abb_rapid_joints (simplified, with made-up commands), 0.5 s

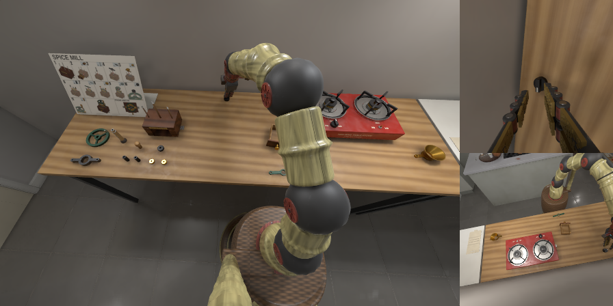R joints -18 23 27 72 0 31 -84, 782 246 85, 44 14 -89, -87 -18 -46, 30. Torso joints 112. Base. Camera 43 197 735, 47 2 -88, 5 -100 0
MoveAbsJ [-18.0,22.6,26.7,72.0,0.0,30.9,-84.3], v10, fine, tool0;
g_MoveTo 30.0;
Set_torso [112.4];
Set_base [0.0,0.0,0.0];

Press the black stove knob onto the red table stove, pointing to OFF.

MoveAbsJ [-18.1,34.3,19.9,60.4,-0.4,49.5,-82.6], v100, fine, tool0;
Set_base [0.0,0.1,0.0];
